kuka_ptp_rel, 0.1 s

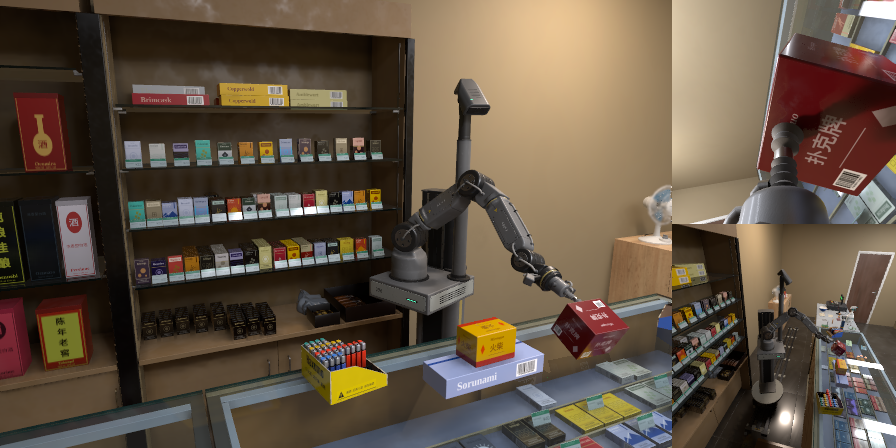R joints -102 46 -32 92 2 -22 -92, 224 690 1121, 33 89 -32, 29 -42 -86, 0. Torso joints 581. Base. Camera 1416 1057 1555, -66 -73 -19, -74 67 -1

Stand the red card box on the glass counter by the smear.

PTP_REL {A1 -1.37, A2 1.58, A3 -0.89, A4 2.05, A5 3.13, A6 -6.03, A7 -0.99}
